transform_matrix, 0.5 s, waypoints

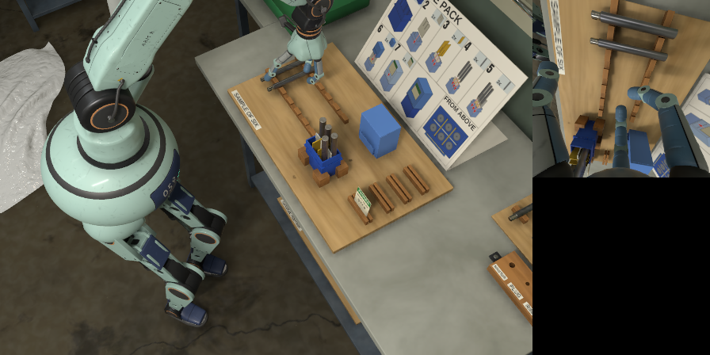R 309 355 917, -6 -2 -100, 87 49 -7, 74, tips 0 -95 140, 17 9 146, -18 10 146. Base. Camera 619 -594 2067, -22 47 -86, 94 34 -6
matrix: -0.489 0.870 -0.063 0.309 0.872 0.489 -0.024 0.355 0.010 -0.067 -0.998 0.917; gripper: 0.074; thumb: 0.000 -0.095 0.140; index: 0.017 0.009 0.146; middle: -0.018 0.010 0.146
base: 0.000 0.000 0.000

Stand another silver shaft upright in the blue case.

matrix: -0.730 0.676 -0.096 0.273 0.681 0.732 -0.025 0.410 0.053 -0.084 -0.995 0.867; gripper: 0.079; thumb: 0.000 -0.103 0.135; index: 0.017 0.009 0.147
